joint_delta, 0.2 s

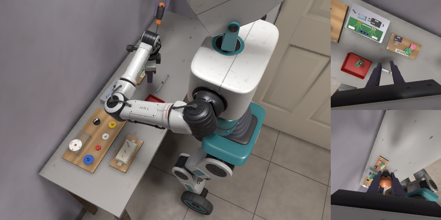R joints 88 63 -78 83 120 -91 87, 481 -291 1009, -4 54 -84, -91 -37 -19, 33. L joints 68 9 -77 100 -116 100 117, 400 -36 861, 10 -5 -99, 52 -85 9, 32. Torso joints 347. Base. Camera -59 656 1887, 25 -47 -85, -88 -47 -1

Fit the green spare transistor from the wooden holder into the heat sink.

R500500500499501500499468 L495435512416450486636500
